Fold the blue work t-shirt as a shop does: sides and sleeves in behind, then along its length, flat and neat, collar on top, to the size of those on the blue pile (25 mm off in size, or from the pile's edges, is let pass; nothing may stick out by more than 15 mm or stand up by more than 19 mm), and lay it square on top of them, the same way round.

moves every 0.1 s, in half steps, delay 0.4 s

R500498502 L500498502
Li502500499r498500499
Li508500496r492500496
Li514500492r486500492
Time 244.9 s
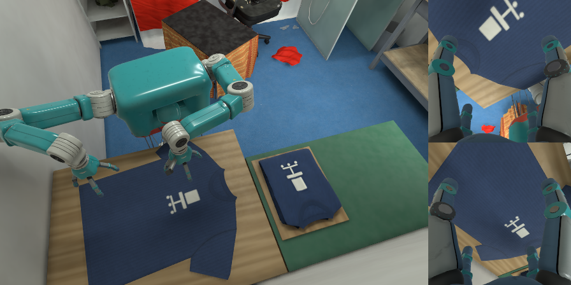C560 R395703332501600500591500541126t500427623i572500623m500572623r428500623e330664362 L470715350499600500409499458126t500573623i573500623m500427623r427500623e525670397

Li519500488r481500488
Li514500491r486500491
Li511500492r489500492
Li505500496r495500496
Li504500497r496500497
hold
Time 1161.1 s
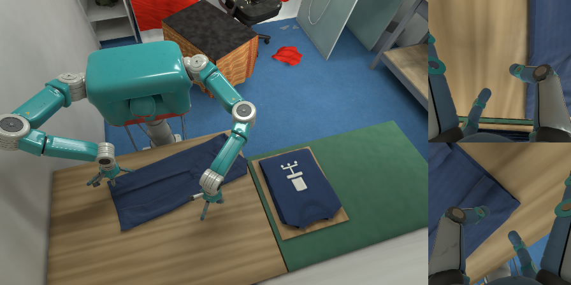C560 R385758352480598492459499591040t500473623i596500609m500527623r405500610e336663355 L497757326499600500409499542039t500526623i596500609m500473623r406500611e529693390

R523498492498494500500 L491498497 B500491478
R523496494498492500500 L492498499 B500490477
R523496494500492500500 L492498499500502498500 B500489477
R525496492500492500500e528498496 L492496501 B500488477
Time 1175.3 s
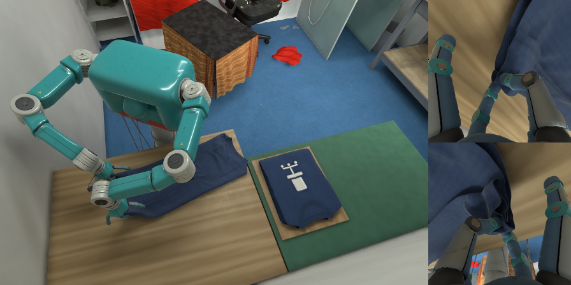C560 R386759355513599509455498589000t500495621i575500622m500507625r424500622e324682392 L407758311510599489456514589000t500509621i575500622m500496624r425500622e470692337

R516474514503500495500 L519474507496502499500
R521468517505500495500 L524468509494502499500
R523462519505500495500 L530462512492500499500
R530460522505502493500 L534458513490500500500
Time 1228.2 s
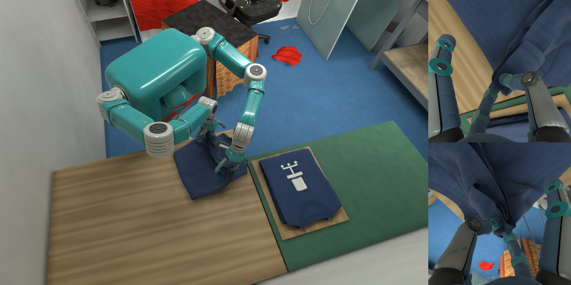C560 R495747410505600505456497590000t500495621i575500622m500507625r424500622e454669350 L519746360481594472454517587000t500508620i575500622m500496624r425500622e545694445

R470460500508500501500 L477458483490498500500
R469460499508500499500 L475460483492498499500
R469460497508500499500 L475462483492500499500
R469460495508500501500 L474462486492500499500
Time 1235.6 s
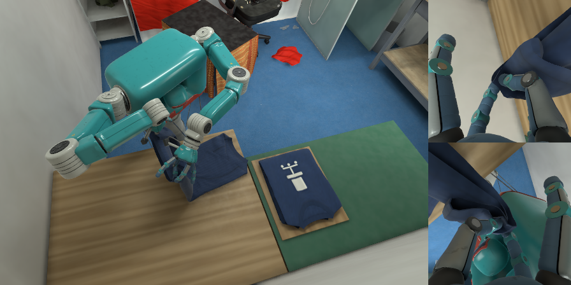C560 R438706388472590534462457582000t500496621i575500622m500507625r424500622e393660329 L467706330460552425443550565000t500508620i575500622m500495625r425500622e525686432

R496524499 L494524499t500475479
R496522501 L496524499496500499500
R496520503 L498522500496498499500
R498514502 L498514502496498501500
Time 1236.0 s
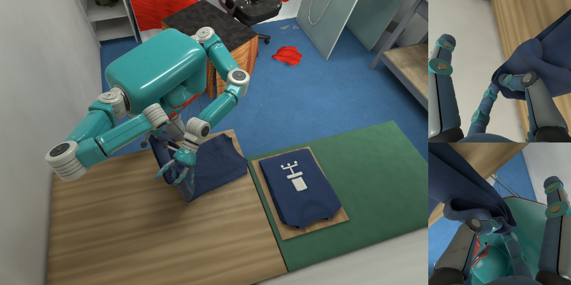C560 R436711388472589535462456582000t500496621i575500622m500507625r424500622e391662328 L465711329460549422442553562000t500508620i575500622m500495625r425500622e525689432

R498508500 L498508502
hold
hold
hold
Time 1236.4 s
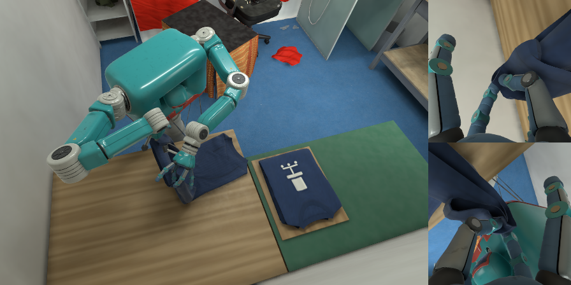C560 R436716387472589535462456582000t500496621i575500622m500507625r424500622e391665327 L465716329462546420442555560000t500508620i575500622m500495625r425500622e525693432

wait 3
R500498502
L500498500
R503498504 L502498502
R505500505 L503498504502500498500
R509500507500500498500e510494500 L505498503504500497500
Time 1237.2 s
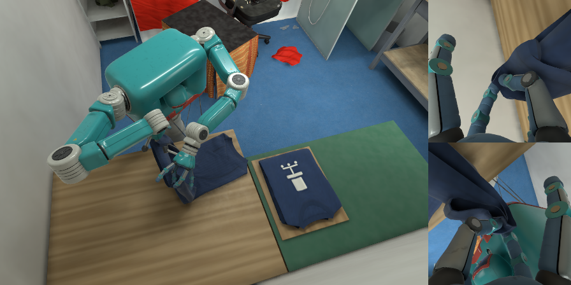C560 R436717387472589535462456582000t500496621i575500622m500507625r424500622e391665327 L465717329461546420442555560000t500508620i575500622m500495625r425500622e525695432

R511502508 L509498505506500497500
R513504508500502498500 L511500506508500497500
R518506509499502496500 L513502506508500497500
R520506511 L513504506510500497500
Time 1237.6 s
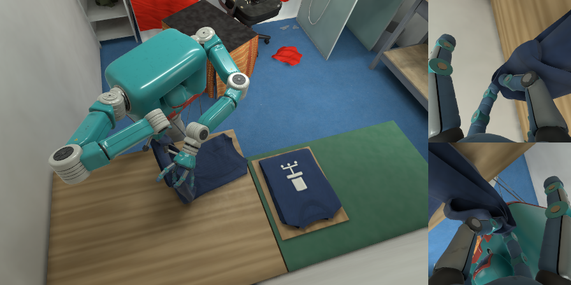C560 R437718388472589535462456582000t500496621i575500622m500507625r424500622e393665327 L465717330462547420442555560000t500508620i575500622m500495625r425500622e526694432

R522508515499500496500 L516504510511502494500
R526512514499502494500 L520504511511502494500
R526514514497502492500 L524508511514500496500
R529516516497500492500 L526510512513500494500
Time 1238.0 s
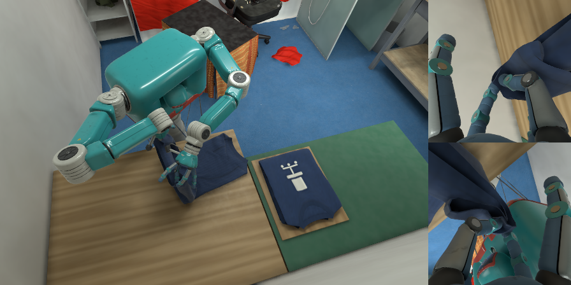C560 R440719389474590535462458582000t500496621i575500622m500507625r424500622e396665327 L468718330463552423443553563000t500508620i575500622m500495625r425500622e526692433

R529518518495500493500 L526512512515500494500
R529522516495502493500 L526514514515500494500
R526524514495502493500 L528518514515500494500
R527524516495500493500 L531522516515502494500
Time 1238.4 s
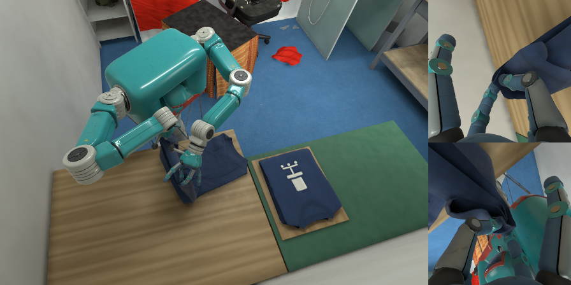C560 R446722392478591534461460583000t500496621i575500622m500507625r424500622e403666327 L472720333464560428445549568000t500508620i575500622m500495625r425500622e528690433

R527524516493500493500 L531524516515502494500
R524526515493500493500 L530526514515500494500
R524526515493500495500 L528526514515500494500
R524528513493500495500 L526526514514500496500
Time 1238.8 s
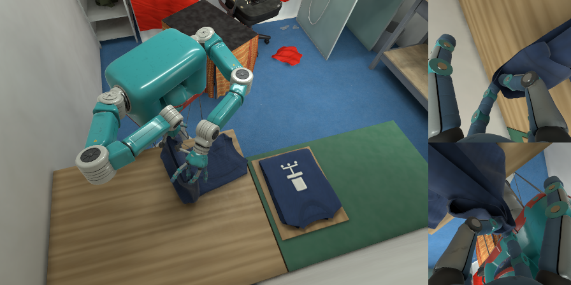C560 R453727395483594531460465585000t500496621i575500622m500507625r424500622e412668327 L478724336467569436448543574000t500508620i575500622m500495625r425500622e529689434

R524528513493500495500 L526528514512500496500
R522528513493500497500 L526528514512502496500
R522528513493500497500e539504514 L526528512512502496500
R522528513493500497500 L526530512512500496500
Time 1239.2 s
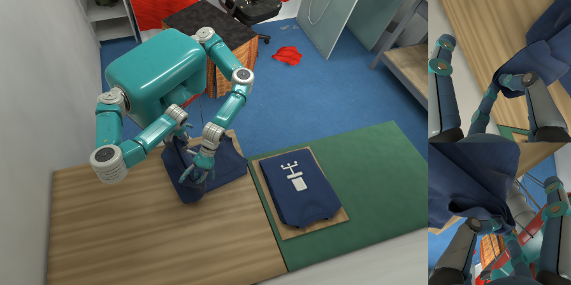C560 R459733398487596526458471586000t500496621i575500622m500507625r424500622e421670329 L485731339469578445450536579000t500508620i575500622m500495624r425500622e531690435

R522528513493500495500 L526532512512500496500
R522530513491500495500 L524532513512500496500
R524530513491500497500 L524530513512502496500
R524528513491500497500 L524530513512502496500
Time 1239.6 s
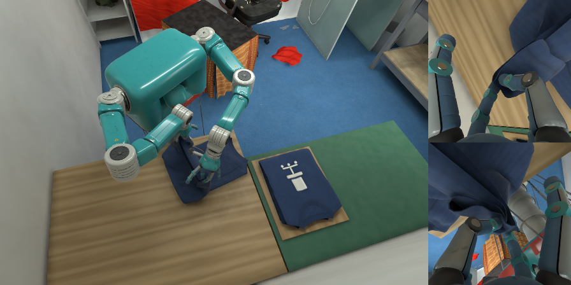C560 R464740401489597521457476587000t500496621i575500622m500507625r424500622e429672332 L491738342471583452452530582000t500508620i575500622m500495624r425500622e532693435

R522528513491500497500 L524532513512500496500
R520530513492500499500 L524532513510500497500
R522530513492500499500 L524530513510502497500
R522530511492500499500 L524530511510502499500
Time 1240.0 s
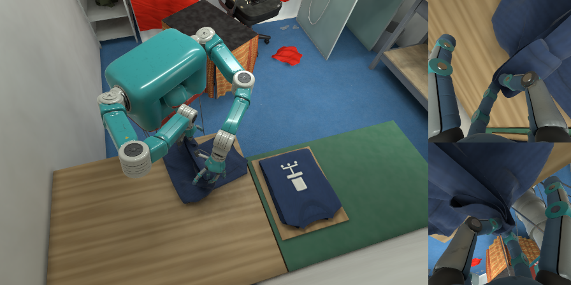C560 R470747404492598516457482588000t500496621i575500622m500507625r424500622e438674336 L497745345473588460453524585000t500508620i575500622m500496624r425500622e532695436

R522530511492500499500 L524530511510500499500
R522528511490500500500 L524530511510500499500
R520526513492500499500 L522528511510502497500
R518524511492500499500 L520526511510502497500
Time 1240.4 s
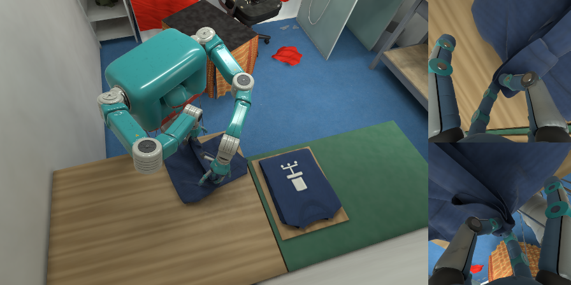C560 R475754406492599510457488589000t500496621i575500622m500507625r424500622e446678341 L503753348474591468454518587000t500508620i575500622m500496624r425500622e531698436

R516520510492500499500 L520522509508500499500
R518516509494498499500 L518518509506500499500
R515514508496500499500 L513514508506500499500
R509512507496500501500 L511512506506500499500
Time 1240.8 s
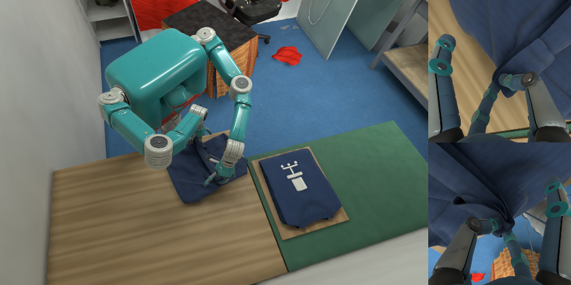C560 R480761409492600503457494590000t500496621i575500622m500507625r424500622e453682346 L508761350475594475455512589000t500508620i575500622m500496624r425500622e529702435

R507508505496500501500 L509508507
R507506505496500501500 L509506505502500498500
R505502505 L507504503
R503500504 L500500502502500500500
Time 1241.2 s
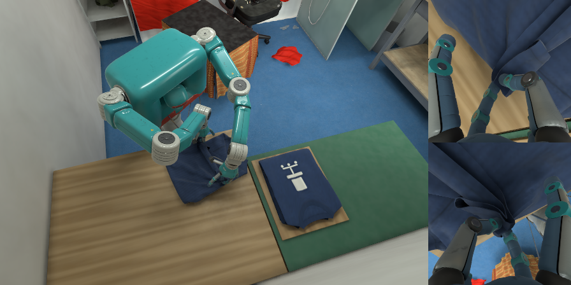C560 R484766410493600499456498590000t500496621i575500622m500507625r424500622e458684351 L512766352476595480455507589000t500508620i575500622m500496624r425500622e527704434

L500498502
hold
hold
hold
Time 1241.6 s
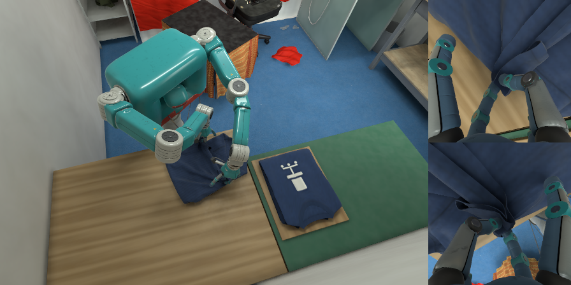C560 R485768411492600496456500590000t500496621i575500622m500507625r424500622e460685353 L514768353476596482455506589000t500508620i575500622m500496624r425500622e526705434

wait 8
R500498502 L500496502
R503498504 L503496504
R507498505498500500500 L507498505
R511498506 L511498506
R514498510498500502500 L516498510
